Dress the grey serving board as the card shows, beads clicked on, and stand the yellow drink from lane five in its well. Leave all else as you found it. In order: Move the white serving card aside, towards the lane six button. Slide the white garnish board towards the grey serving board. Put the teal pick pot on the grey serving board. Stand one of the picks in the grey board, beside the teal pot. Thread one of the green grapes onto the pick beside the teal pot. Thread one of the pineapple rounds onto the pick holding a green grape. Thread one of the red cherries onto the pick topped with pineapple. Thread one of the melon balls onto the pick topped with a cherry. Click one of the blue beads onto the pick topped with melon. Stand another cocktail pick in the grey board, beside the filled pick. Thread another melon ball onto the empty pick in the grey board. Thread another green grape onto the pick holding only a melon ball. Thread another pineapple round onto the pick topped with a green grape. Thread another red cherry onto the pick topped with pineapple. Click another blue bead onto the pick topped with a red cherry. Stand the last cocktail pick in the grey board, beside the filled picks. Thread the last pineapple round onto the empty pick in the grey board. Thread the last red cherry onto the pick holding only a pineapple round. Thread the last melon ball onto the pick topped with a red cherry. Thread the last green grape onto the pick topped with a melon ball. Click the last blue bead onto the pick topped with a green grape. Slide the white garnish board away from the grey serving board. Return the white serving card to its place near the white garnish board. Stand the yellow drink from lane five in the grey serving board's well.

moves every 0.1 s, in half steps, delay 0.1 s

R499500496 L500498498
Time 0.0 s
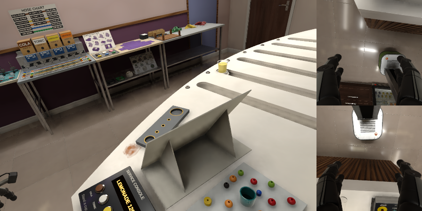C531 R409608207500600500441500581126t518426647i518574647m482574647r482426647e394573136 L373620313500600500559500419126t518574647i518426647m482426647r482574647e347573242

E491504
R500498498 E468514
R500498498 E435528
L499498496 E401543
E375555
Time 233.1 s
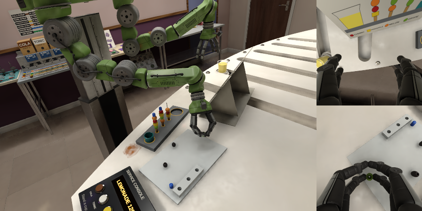C531 R530629398505584446400501492000t518492643i518504642m482515645r482486646e450568441 L564586524500600500422500438126t518574647i518426647m482426647r482574647e492551526

R436454552499524501500
R433460555499526501500t500497501i500504501m500495498r500505498
R432462557500526503500t500504498i500494497m500488495r500512495
R432462557500526503500t500507496i500490495m500485493r500515493
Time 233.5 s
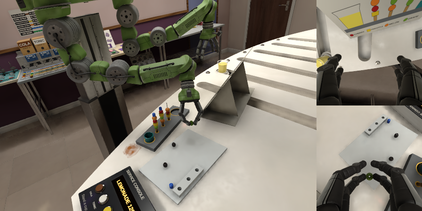C531 R517620410497584446400501508006t518488645i518510644m482515646r482485646e441568446 L564586524500600500422500438126t518574647i518426647m482426647r482574647e492551526

R430462555500526503500t500507497i500490496m500484493r500516493e470480518
R430464555500526503500
R432462557500526503500t500501500i500499500m500488496r500512496
R433464555500526503500t500494503i500508504m500498500r500502500
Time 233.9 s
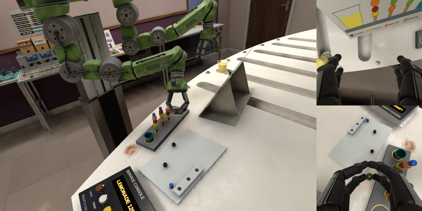C531 R504613420489584447403501523000t518492643i518504642m482515645r482486645e435565448 L564586524500600500422500438126t518574647i518426647m482426647r482574647e492551526

R434464554500524503500t500494502i500508503
R441470546500522503500t500497501i500504501m500495498r500505498
R453476536500518503500t500505498i500494497m500488495r500512495e483482506
R470486521501512501500t500508497i500489495m500484493r500516493
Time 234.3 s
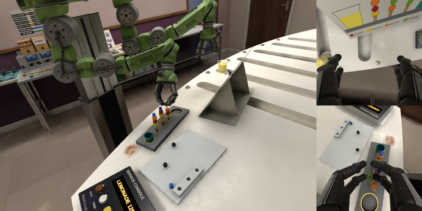C531 R491606431480584450408501539006t518488645i518509644m482515646r482485646e427559451 L564586524500600500422500438126t518574647i518426647m482426647r482574647e492551526

R486494509t500507497m500484493r500516493
hold
Rt500497501i500504502m500493498r500506498
Rt500494502i500508503m500498499r500502499
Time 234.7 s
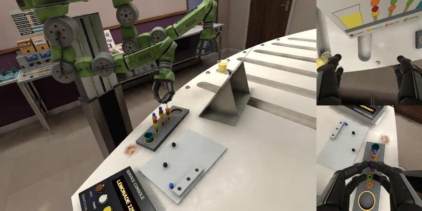C531 R490605432478584451409500541000t518491643i518505642m482515645r482486645e427559451 L564586524500600500422500438126t518574647i518426647m482426647r482574647e492551526

hold
R500500511t500499501i500502501m500493498r500507498
R508500527499500501500t500506498i500492497m500486495r500514495
R513502533t500509497i500488495m500483494r500517494
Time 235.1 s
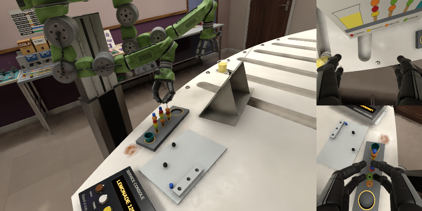C531 R491605434478584450409500541005t518489645i518509644m482515646r482485646e429558452 L564586524500600500422500438126t518574647i518426647m482426647r482574647e492551526

R513504531t500507497
R508506521t500503499i500496498m500486494r500514494
R502506510t500493503i500510504m500500501r500500501
R497512503t500494503m500499501
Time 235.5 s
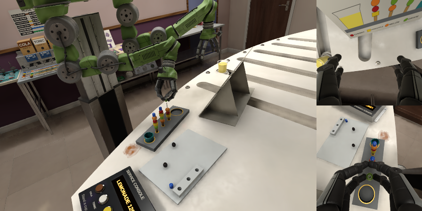C531 R493607439477583450409500541000t518492644i518505642m482515646r482486646e431557454 L564586524500600500422500438126t518574647i518426647m482426647r482574647e492551526

R496518499
R496526499m500497500
R497532500i500501501r500503500e500518500
R497534500m500496499e500514500
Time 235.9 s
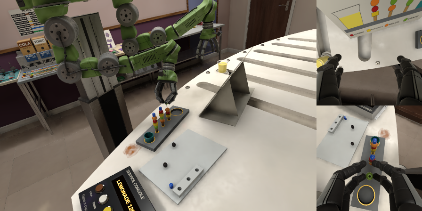C531 R493612439477584450409500541012t518486646i518514646m482516647r482484647e432561454 L564586524500600500422500438126t518574647i518426647m482426647r482574647e492551526

R497530500r500504499e500510500
R497518500m500496499
hold
Rm500495498r500505498
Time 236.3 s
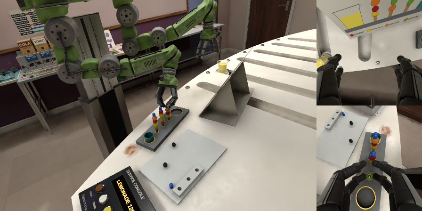C531 R493616439477584450409500541012t518486646i518514647m482516648r482484648e432563454 L564586524500600500422500438126t518574647i518426647m482426647r482574647e492551526

hold
Rm500494498
Rr500505498
Rt500495500i500505500m500500498r500500498
Rt500490500i500510500m500506498r500494498
